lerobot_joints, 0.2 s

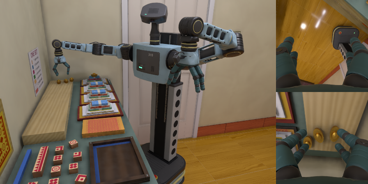R joints 76 81 -63 62 83 -104 8, 401 -622 87, -6 3 -100, 88 -47 -7, 62, tips 19 -39 131, 19 39 131, -19 39 131, -19 -39 131. L joints 11 112 9 102 -63 104 -75, 368 435 235, 0 0 -100, 0 -100 0, 112, tips 19 66 131, 19 -66 131, -19 -66 131, -19 66 131. Torso joints 621. Base. Camera 1035 827 472, -67 -66 -34, -71 71 1
{"right_j1.pos": 76.5, "right_j2.pos": 80.8, "right_j3.pos": -63.5, "right_j4.pos": 62.4, "right_j5.pos": 82.5, "right_j6.pos": -104.4, "right_j7.pos": 8.4, "right_grip.pos": 55, "right_thumb_x.pos": 18.6, "right_thumb_y.pos": -38.8, "right_thumb_z.pos": 130.8, "right_index_x.pos": 18.6, "right_index_y.pos": 39.0, "right_index_z.pos": 131.2, "right_middle_x.pos": -18.6, "right_middle_y.pos": 38.7, "right_middle_z.pos": 131.0, "right_ring_x.pos": -18.6, "right_ring_y.pos": -39.0, "right_ring_z.pos": 131.0, "left_j1.pos": 10.9, "left_j2.pos": 112.5, "left_j3.pos": 8.9, "left_j4.pos": 102.4, "left_j5.pos": -63.2, "left_j6.pos": 103.8, "left_j7.pos": -74.7, "left_grip.pos": 100, "left_thumb_x.pos": 18.6, "left_thumb_y.pos": 66.1, "left_thumb_z.pos": 131.0, "left_index_x.pos": 18.6, "left_index_y.pos": -66.1, "left_index_z.pos": 131.0, "left_middle_x.pos": -18.6, "left_middle_y.pos": -66.1, "left_middle_z.pos": 131.0, "left_ring_x.pos": -18.6, "left_ring_y.pos": 66.1, "left_ring_z.pos": 131.0, "t1.pos": 621.0, "forward.pos": 0.0, "left.pos": 0.0, "turn_left.pos": 0.0}

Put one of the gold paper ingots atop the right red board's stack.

{"right_j1.pos": 76.9, "right_j2.pos": 79.2, "right_j3.pos": -63.5, "right_j4.pos": 59.6, "right_j5.pos": 81.4, "right_j6.pos": -104.3, "right_j7.pos": 7.0, "right_grip.pos": 53, "right_thumb_x.pos": 18.6, "right_thumb_y.pos": -36.3, "right_thumb_z.pos": 130.8, "right_index_x.pos": 18.6, "right_index_y.pos": 36.4, "right_index_z.pos": 131.2, "right_middle_x.pos": -18.6, "right_middle_y.pos": 36.3, "right_middle_z.pos": 131.0, "right_ring_x.pos": -18.6, "right_ring_y.pos": -36.7, "right_ring_z.pos": 131.0, "left_j1.pos": 10.9, "left_j2.pos": 112.5, "left_j3.pos": 8.9, "left_j4.pos": 102.4, "left_j5.pos": -63.2, "left_j6.pos": 103.8, "left_j7.pos": -74.7, "left_grip.pos": 100, "left_thumb_x.pos": 18.6, "left_thumb_y.pos": 66.1, "left_thumb_z.pos": 131.0, "left_index_x.pos": 18.6, "left_index_y.pos": -66.1, "left_index_z.pos": 131.0, "left_middle_x.pos": -18.6, "left_middle_y.pos": -66.1, "left_middle_z.pos": 131.0, "left_ring_x.pos": -18.6, "left_ring_y.pos": 66.1, "left_ring_z.pos": 131.0, "t1.pos": 621.0, "forward.pos": 0.0, "left.pos": 0.0, "turn_left.pos": 0.0}
